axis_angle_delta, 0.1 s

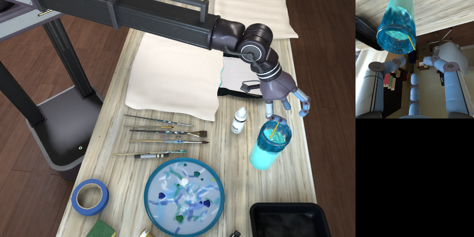R 990 498 252, 53 28 -80, -2 95 31, 44, tips 0 -30 146, 26 15 147, -26 15 147. Camera 1132 -1 862, -45 32 -83, 61 79 -2

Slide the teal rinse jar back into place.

position: 0.0 0.0 0.0; gripper: 4.4; thumb: 0.0 0.0 0.0; index: 0.0 0.0 0.0; middle: -0.1 0.0 0.0
